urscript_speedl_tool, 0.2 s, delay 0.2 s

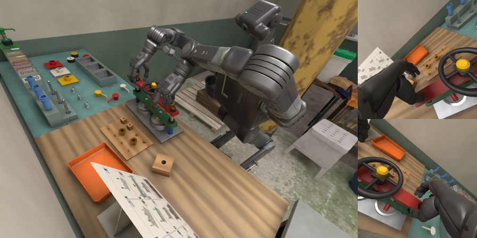R -141 433 747, 0 100 0, -76 0 -65, 38, tips 16 23 124, 23 75 125, 6 76 125, -10 40 65, -21 39 59. L -8 417 549, 0 100 -1, 76 0 65, 54, tips 15 -13 125, 24 -82 126, 6 -82 125, -10 -40 66, -21 -39 60. Base. Camera 605, 8 67 74, 99 -13 0

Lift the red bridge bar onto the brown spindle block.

speedl(in_tool([0.000, 0.000, 0.000, 0.00, 0.00, 0.00]), a=5) # right
rq_move(161) # right
set_thumb([0.004, -0.007, 0.001]) # right
set_index([0.001, -0.027, 0.004]) # right
set_middle([0.000, -0.028, 0.000]) # right
set_ring([0.000, 0.000, 0.000]) # right
set_little([0.000, 0.000, 0.000]) # right
speedl(in_tool([-0.007, 0.014, 0.075, 0.00, 0.00, 0.00]), a=5) # left
rq_move(153) # left
set_thumb([0.000, -0.006, 0.000]) # left
set_index([0.000, 0.014, 0.000]) # left
set_middle([0.000, 0.014, 0.000]) # left
set_ring([0.004, -0.002, -0.005]) # left
set_little([0.002, 0.000, 0.004]) # left
set_base([0.000, 0.000, 0.00])
